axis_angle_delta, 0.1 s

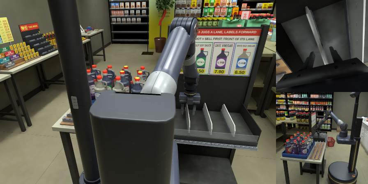R 528 -188 56, 0 0 -100, -2 -100 0, 52. Base. Camera -423 -52 642, 89 15 -44, 16 -99 -2

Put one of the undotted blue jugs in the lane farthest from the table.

position: 0.0 0.0 0.4; rotation: -0.31 -0.19 -0.93 0.1
base: 0.0 0.0 0.0
